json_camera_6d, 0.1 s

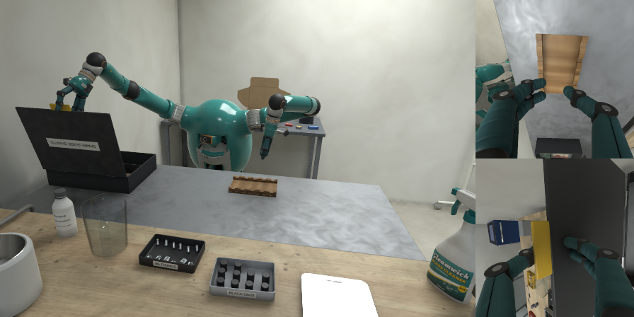R -641 -173 1127, -38 88 -30, 10 36 93, 38, tips 0 -29 144, 12 22 145, -12 31 146. L 115 -19 1346, -21 90 37, -16 34 -92, 26, tips 0 22 145, 12 -21 147, -12 -21 146. Base. Camera 621, 3 -93 -36
{"right": {"position": [-0.641, -0.173, 1.127], "rotation": [-0.920, -0.322, 0.224, 0.101, 0.357, 0.929], "gripper": 0.038, "thumb": [0.000, -0.029, 0.144], "index": [0.012, 0.022, 0.145], "middle": [-0.012, 0.031, 0.146]}, "left": {"position": [0.115, -0.019, 1.346], "rotation": [0.965, 0.252, -0.076, -0.163, 0.345, -0.925], "gripper": 0.026, "thumb": [0.000, 0.022, 0.145], "index": [0.012, -0.021, 0.147], "middle": [-0.012, -0.021, 0.146]}, "base": [0.000, 0.000, 0.000]}

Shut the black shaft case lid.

{"right": {"position": [-0.639, -0.177, 1.132], "rotation": [-0.923, -0.315, 0.220, 0.096, 0.368, 0.925], "gripper": 0.036, "thumb": [0.000, -0.030, 0.144], "index": [0.012, 0.022, 0.145], "middle": [-0.012, 0.030, 0.146]}, "left": {"position": [0.114, -0.019, 1.345], "rotation": [0.965, 0.252, -0.076, -0.163, 0.345, -0.924], "gripper": 0.027, "thumb": [0.000, 0.023, 0.145], "index": [0.012, -0.021, 0.147], "middle": [-0.012, -0.021, 0.146]}, "base": [0.000, 0.000, 0.000]}
